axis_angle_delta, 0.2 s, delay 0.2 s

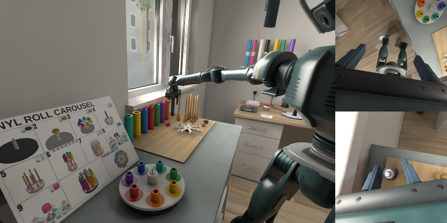R 238 -869 109, -22 -52 -82, -92 39 0, 48. L 401 115 503, 0 0 -100, 0 -100 0, 110. Base. Camera 699 343 426, -31 -91 -29, -95 32 4

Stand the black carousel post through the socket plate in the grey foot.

right position: 0.0 0.0 0.0; gripper: 1.4
left position: 0.0 0.0 0.0
base: 0.0 0.0 0.0
